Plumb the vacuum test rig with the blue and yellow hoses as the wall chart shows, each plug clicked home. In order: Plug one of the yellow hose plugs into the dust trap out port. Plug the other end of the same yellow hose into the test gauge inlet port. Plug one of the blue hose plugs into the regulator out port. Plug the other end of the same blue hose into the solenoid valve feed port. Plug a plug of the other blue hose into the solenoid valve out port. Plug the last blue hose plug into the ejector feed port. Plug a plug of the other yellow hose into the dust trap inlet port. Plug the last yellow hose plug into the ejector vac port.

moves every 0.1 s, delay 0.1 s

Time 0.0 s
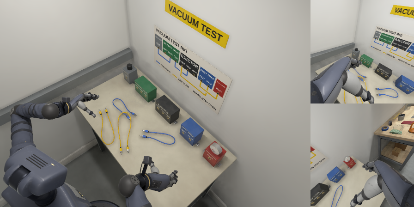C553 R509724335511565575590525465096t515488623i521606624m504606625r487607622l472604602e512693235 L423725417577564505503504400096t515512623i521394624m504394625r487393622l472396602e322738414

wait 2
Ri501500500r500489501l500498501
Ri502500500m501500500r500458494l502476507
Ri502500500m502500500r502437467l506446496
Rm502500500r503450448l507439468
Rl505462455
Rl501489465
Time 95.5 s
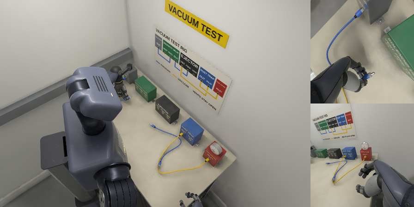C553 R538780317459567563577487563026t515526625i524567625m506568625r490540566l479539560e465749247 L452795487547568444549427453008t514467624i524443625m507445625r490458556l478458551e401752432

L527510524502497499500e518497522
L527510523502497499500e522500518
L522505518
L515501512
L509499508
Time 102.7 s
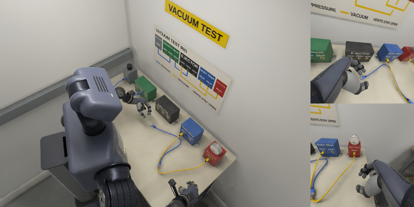C553 R539783333486586549595498531026t515526625i524567625m506568625r490540566l479539560e455756260 L488780442540568438432477430027t515474624i523433625m506433625r490460566l478461560e385749410

L519499474508512487500
L517499476508513488500
L515500480508512488500
L512500484507511488500
L507500491504507493500
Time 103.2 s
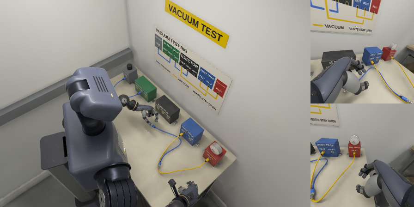C553 R539783333486586549595498531026t515526625i524567625m506568625r490540566l479539560e455756260 L499780428542567439414508449027t515474624i523433625m506433625r490460566l478461560e387750408

L502500497
hold
hold
L500500500500500499500
B500500505
L500500500500500500500 B501500515
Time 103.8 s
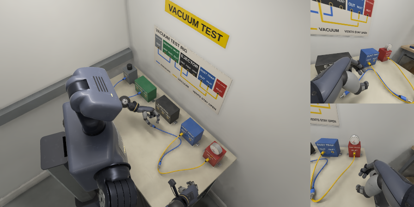C553 R539783333486586549595498531026t515526625i524567625m506568625r490540566l479539560e455756260 L500780426542567439413513453027t515474624i523433625m506433625r490460566l478461560e388751408

B502500526
R500500501 L499500501 B503500537
B504500547
B504500556
R500500501 B505500563
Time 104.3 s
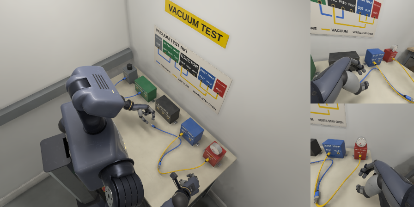C553 R541783344481586547591498541026t515526625i524567625m506568625r490540566l479539560e465756263 L492780433549567444418513444027t515474624i523433625m506433625r490460566l478461560e382751403

B505500568
B506500574
R500500501500499500500 B506500578
B507500581
L499500500 B507500583
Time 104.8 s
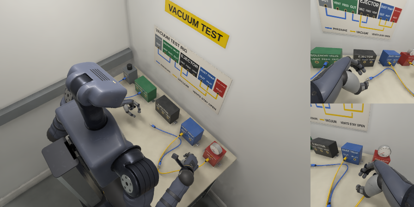C553 R539784372469586541578498563026t515526625i524567625m506568625r490540566l479539560e487756274 L469780445561567458435513425027t515474624i523433625m506433625r490460566l478461560e371751389

B507500582
B507500580
B506500576
B506500572
L500500500 B506500564
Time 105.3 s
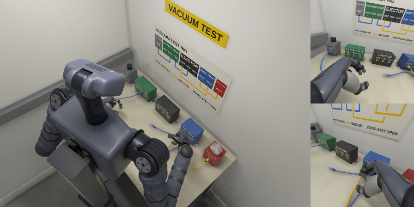C553 R529784402459586530556498583026t515526625i524567625m506568625r490540566l479539560e508756294 L441780452571567478459513410027t515474624i523433625m506433625r490460566l478461560e363750369

B505500557
R501500499 L501500501 B504500548
B504500538
B503500527
R500500500500501500500 B502500517
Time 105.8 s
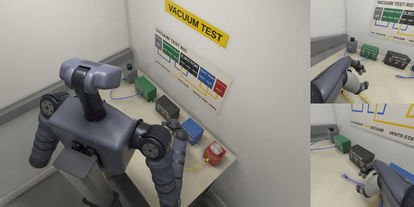C553 R518784420454586521538498592026t515526625i524567625m506568625r490540566l479539560e518756309 L421780452574567492478513403027t515474624i523433625m506433625r490460566l478461560e361751355

R501500499 L501500500
hold
hold
hold
hold
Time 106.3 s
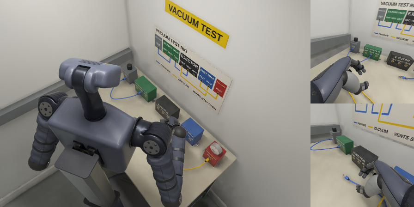C553 R516783423453586520536498593026t515526625i524567625m506568625r490540566l479539560e519756312 L418780451574567494481513403027t515474624i523433625m506433625r490460566l478461560e361751353

L500500500
hold
hold
R492502507499505497500
R483505515498511494500
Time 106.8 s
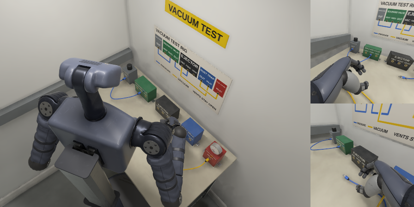C553 R516784423454586520537498593026t515526625i524567625m506568625r490540566l479539560e519756312 L419780452574567494481513403027t515474624i523433625m506433625r490460566l478461560e361751353

R477508521498513493500e461513519
R476511523499513492500e470509518
R481516518499514492500e473505512
R488518511500513494500e474502507
R494512505500507496500e483501503
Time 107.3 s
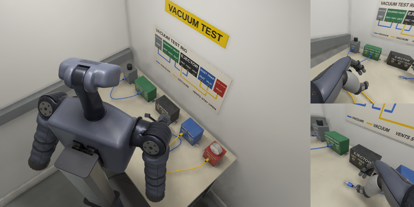C553 R506790433471592527558495581026t515526625i524567625m506568625r490540566l479539560e502761320 L418780452574567494481513403027t515474624i523433625m506433625r490460566l478461560e362751353

R498504501500502498500e493500501
Re499500500
hold
hold
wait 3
R495510504495501496500e500503510
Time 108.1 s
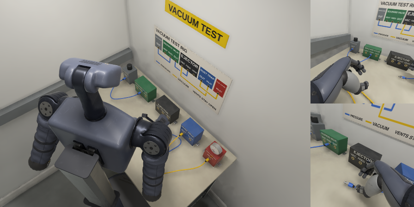C553 R505792434475593528561493579026t515526625i524567625m506568625r490540566l479539560e497761321 L419780452574567494481513403027t515474624i523433625m506433625r490460566l478461560e362751353

R490520508490501492500e501506520
R489524510488501491500e503506525
R490524509489501491500e505506525
R493520506489501490500e507505524
R496516503489501491500e509504523
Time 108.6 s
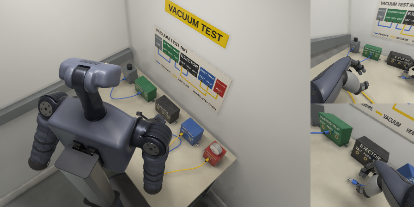C553 R501802437487598513562498578026t515526625i524567625m506568625r490540566l479539560e498764331 L419780452574567494481513403027t515474624i523433625m506433625r490460566l478461560e361751353

R499513502493500494500e510502515
R500511500e511500506
R500508499500500500500e511500501
R500505499e510500501
hold
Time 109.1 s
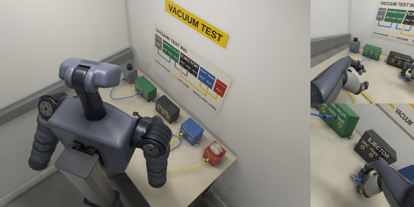C553 R501809438496600503562500578026t515526625i524567625m506567625r490540566l479539560e504765337 L419780452574567494481513403027t515474624i523433625m506433625r490460566l478461560e361751353

R500502500
Rt501500500
Rm500500501
Rt501505500i500496500m500497501
Rm500496500
Rt500505500i500495500m500495500
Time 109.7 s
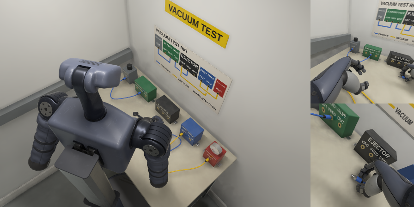C553 R501809438496600504562500578022t515529624i524565625m506566625r490540566l479539560e505765337 L419780451574567494481513403027t515474624i523433625m506433625r490460566l478461560e361751353

Rt500504500i500495500m500495500
Rt500504500i500495500m500496500
Rt500505500i500495500m500496500
Rt500505500i500495500m500496500
Rt500500499i499500500m500496501
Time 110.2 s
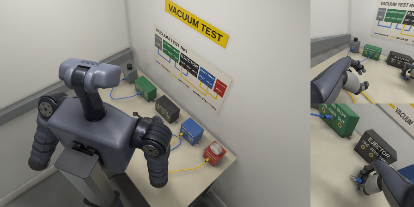C553 R500809438496600504562500578012t515532625i524559626m506559625r490540566l479539560e505765337 L418780451574567494481513403027t515474624i523433625m506433625r490460566l478461560e361751353

Rt500500499i499501499m500495500
Rt501508498i499495498m500499499
Rt501518495i499490497m500496497r500500498l500500498
Rt502526491i498487496m499492495r500500497l501500497
Rt503527490i497486495m499490495
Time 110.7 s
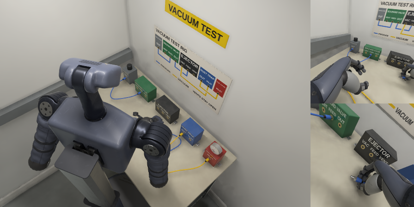C553 R500809438496600503562500578008t515534624i524558626m506557625r490540565l478539559e505765337 L418780451574567494481513403027t515474624i523433625m506433625r490460566l478461560e361751353

Rr500500497l501501497
Rr500500497
Rr500500497l500500498
Rr500500497l500500498
R501502500
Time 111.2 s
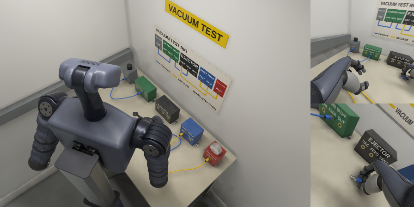C553 R500809438496600504562500578007t515535624i523558626m506556625r490540561l479540555e505765337 L418780451574567494481513403027t515474624i523433625m506433625r490460566l478461560e361751353

Rr500501497l500501498e520499505
Re539497511
R501502500e544494515
Rr499501499l500501499e543491518
Re541489520
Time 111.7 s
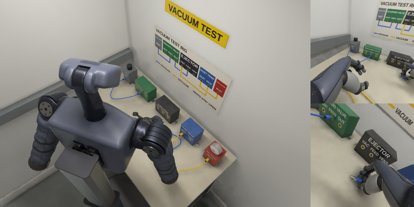C553 R500809438496600504562499578007t514535624i523558626m506557625r491541557l479541552e518764341 L419780451574567494481513403027t515474624i523433625m506433625r490460566l478461560e361751353

Re538488522
Rr500501499l500501499e535486523
Re532484525
Re530482526
Re527481527
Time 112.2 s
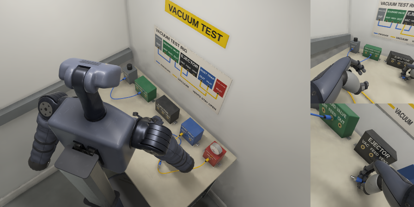C553 R500809438496600504563499578007t514535624i523558626m506557625r490542556l478542551e538757353 L419780451574567494481513403027t515474624i523433625m506433625r490460566l478461560e361751353

Re524480527
Re521479528
Re518479528
Re515478529
R500501500e513478528 L501500502
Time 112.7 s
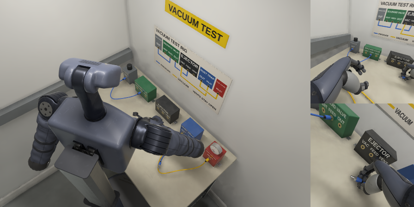C553 R500809438496600504563499578007t514535624i523558626m506557625r490542556l478542551e550746368 L418780451574567494481513403027t515474624i523433625m506433625r490460566l478461560e362751353

R500494500e509483520 L505500512
R500486500e506490509 L511500524500501500500
R499481501502505503500e503496501 L516499534
R497482502504511506500 L518499541500501500500
R496483502506515507500 L519499544
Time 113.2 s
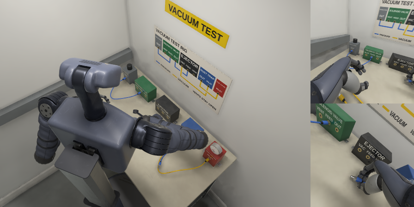C553 R500803438494600506567500574007t515535624i523558626m506557625r490542556l478542551e555739376 L424780463574566493480513403027t515474624i523433625m506433625r490460566l478461560e363755363

R495483503506516507500 L519500543500501501500
R494483504506516508500 L518500538
R493483506505517509500 L514499531
R490483508504517509500e489507505 L508499518501500500500
R487484509504516509500e486507508
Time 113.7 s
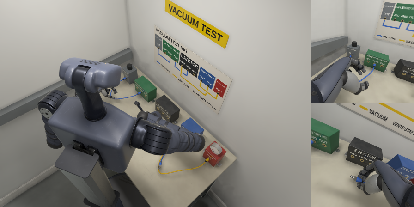C553 R497794441482596520586505551007t514535624i523558626m506557625r490542556l478542551e551742374 L433780483574567492478512403027t515474624i523433625m506433625r490460566l478461560e369761387

R486486511504516509500e484509507
R486489511503516510500e482510507
R485491512503516511500
R484492514502516511500
R483494515501516511500
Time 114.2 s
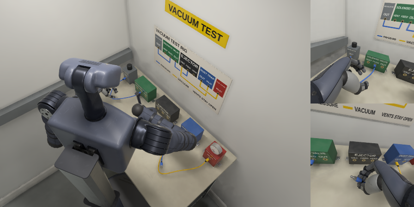C553 R488787448473590533595520524007t514535624i523558626m506557625r490542556l478542551e542747378 L433780483574567492478513403027t515474624i523433625m506433625r490460566l478461560e369761388

R482496514501516511500
R482497514501515511500
R483498515500515511500e476505509 L500500500
R483500516499515512500e476504509
R482502517499515512500e475504508
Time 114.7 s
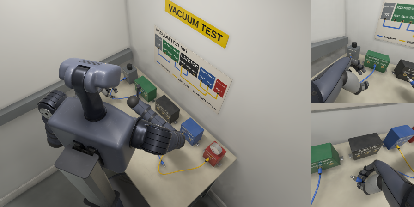C553 R480785455466584542593538499007t514535624i523558626m506557625r490542556l478542551e529752382 L433780483574567492478513403027t515474624i523433625m506433625r490460566l478461560e369761388

R482504516499515512500e475504507
R482504516498515512500
R483506516498514513500
R484507516498514513500
R485509515497514513500e486497510
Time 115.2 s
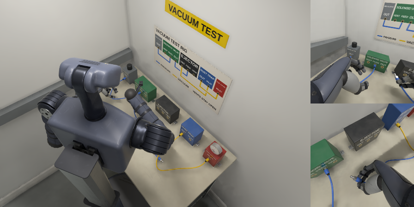C553 R469788466460576551575559471007t514535624i523558626m506557625r490542556l478542551e515754386 L433780483574567492478513403027t515474624i523433625m506433625r490460566l478461560e370761388

R486509514496514513500e496492515
R490510513495514513500e501490515
R492510512495513513500
R494511510495513513500e485502500
R495510507495512512500e480505496
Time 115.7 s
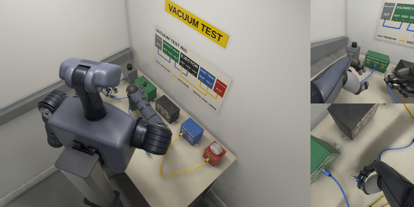C553 R462793474456570556549571449007t514535624i523558626m506557625r490542556l478542551e510751392 L433780484574567492478513403027t515474624i523433625m506433625r490460566l478461560e369761388

R497506504497508508500e487504497
Re495501498
R501501500
hold
hold
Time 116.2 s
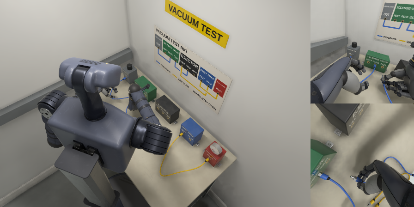C553 R461795475454568557536573442007t514535624i523558626m506557625r490542556l478542551e505752391 L433780483574567492478513403027t515474624i523433625m506433625r490460566l478461560e369761388

hold
hold
hold
hold
R512503509500502499500e508495507
R524506519500503498500e515490514
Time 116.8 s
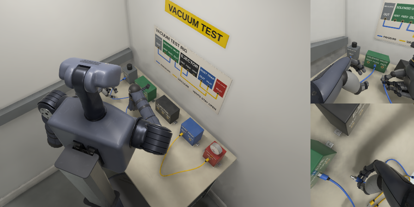C553 R462795475455568557536573442007t514535624i523558626m506557625r490542556l478542551e505752391 L433780483574567492478513403027t515474624i523433625m506433625r490460566l478461560e369761388

R529508524501503498500e517487517
R528508523501503499500e517486516
R523504518e515486514
R515501512e512489511
R510499508e507493507
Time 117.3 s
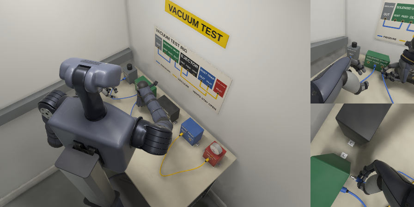C553 R475799486459569560535573441007t514535624i523558626m506557625r490542556l478542551e513745399 L433780484574567492478513403027t515474624i523433625m506433625r490460566l478461560e369761388

R507499505e503496504
R505499504
R504500503
R504499504
R505499504500501500500
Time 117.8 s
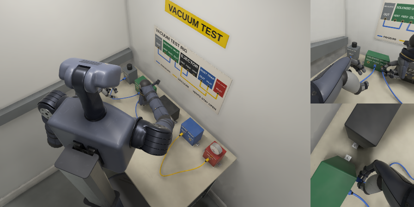C553 R479799489459569560535573441007t514535624i523558626m506557625r490542556l478542551e515743401 L433780483574567492478513403027t515474624i523433625m506433625r490460566l478461560e369761388

R507499505
R508499506
R507499506
R508499506500501500500e505494505
R509499507e506493505
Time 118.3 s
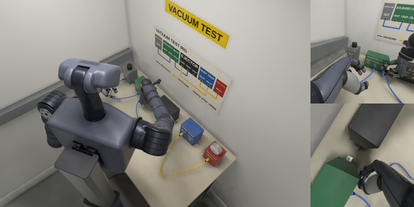C553 R480799490459569560535572440007t513535624i523558626m505557625r490542556l478542551e515742402 L433780483574567492478513403027t515474624i523433625m506433625r490460566l478461560e369761388

R510499508
R510499508
R510498508
R510498508
R508499507501501500500
